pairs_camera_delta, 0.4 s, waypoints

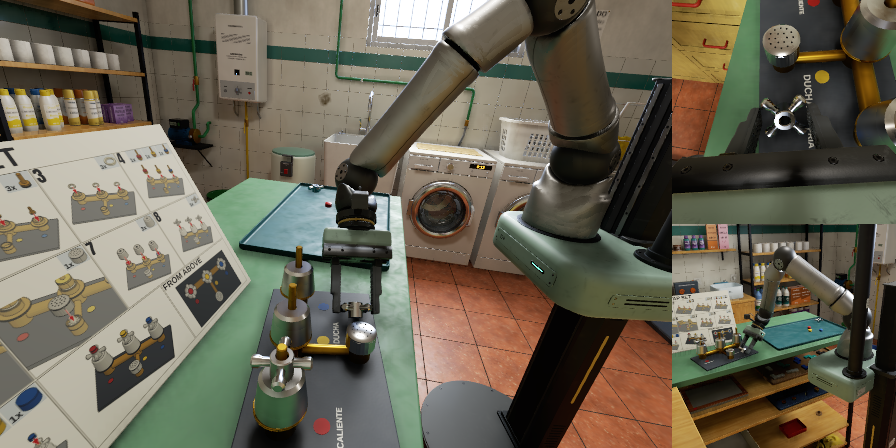R 31 128 497, -2 94 -33, -99 -6 -8, 50. Base. Camera 1210, 8 -92 -39

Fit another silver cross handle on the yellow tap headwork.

position x=+0 y=+0 z=+0 rotation rx=+0.6 ry=+0.0 rz=+0.0 grip=-50 | base forward=+0 left=+0 turn_left=+0.0
